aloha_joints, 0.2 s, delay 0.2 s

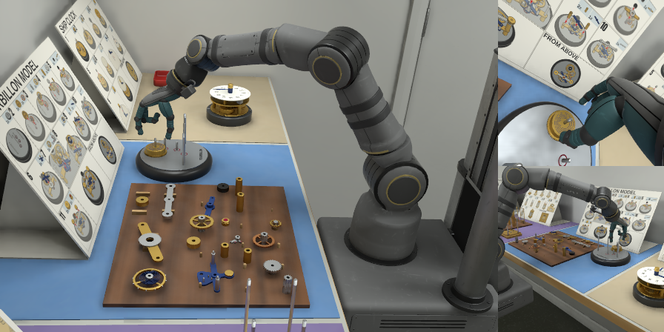R joints -2 26 -42 89 46 43 -40, 539 -219 930, 2 8 -100, 96 -28 0, 35, tips 13 7 104, 12 71 105, 5 37 61. Torso joints 436. Base. Camera 426 936 1477, -8 -88 -47, -100 6 6
[-0.029, 0.453, -0.725, 1.549, 0.807, 0.756, -0.706, 0.43, 0.013, 0.007, 0.104, 0.012, 0.071, 0.105, 0.005, 0.037, 0.061, 0.436, 0.000, 0.000, 0.000]

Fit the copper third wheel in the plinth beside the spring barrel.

[0.005, 0.312, -0.624, 1.563, 0.793, 0.985, -1.021, 0.43, 0.012, 0.007, 0.104, 0.012, 0.072, 0.105, 0.005, 0.037, 0.062, 0.436, 0.000, 0.000, 0.000]
